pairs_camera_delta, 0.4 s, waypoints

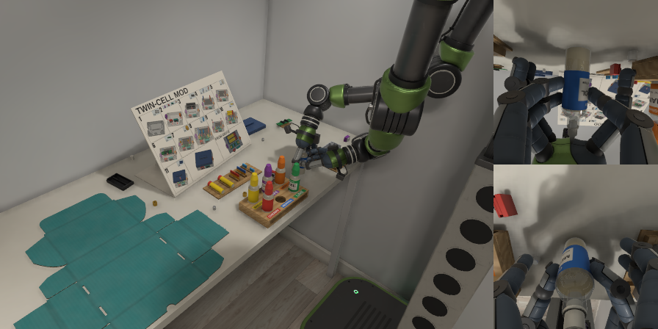R 193 0 1230, -3 82 57, 55 -46 70, 110, tips 0 -65 146, 12 63 147, -12 63 147. L 197 -16 1214, -77 5 64, -56 45 -70, 25, tips 0 21 145, 12 -21 146, -12 -21 147. Base. Camera 1545, 3 -82 -57

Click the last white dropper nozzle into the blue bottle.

R: position x=+2 y=-69 z=-23 rotation rx=+0.0 ry=+0.1 rz=-0.1 grip=-32 thumb thumb_x=+0 thumb_y=+17 thumb_z=+0 index index_x=+0 index_y=-18 index_z=+0 middle middle_x=+0 middle_y=-20 middle_z=+0 | L: position x=+0 y=+0 z=-1 rotation rx=-0.6 ry=+0.0 rz=+0.7 grip=-15 thumb thumb_x=+0 thumb_y=-16 thumb_z=-6 index index_x=+0 index_y=+13 index_z=-5 middle middle_x=+0 middle_y=+15 middle_z=-5 | base forward=+0 left=-1 turn_left=+0.0
